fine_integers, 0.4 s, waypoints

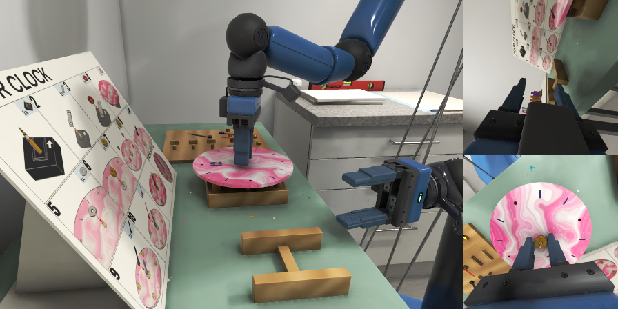R 514 80 924, 1 0 -100, 27 96 0, 29. L 368 263 920, 96 28 0, 0 0 -100, 60. Base. Camera 574 682 1157, -6 -93 -36, -100 6 1
51385,7981,92354,4272,31071,7,2948,36786,26265,92050,-13298,9977,-9996,5965,0,0,0

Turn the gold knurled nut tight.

51408,7973,92306,-9693,29854,-38,2948,36787,26256,92051,-13297,9977,-9995,5965,17,11,2
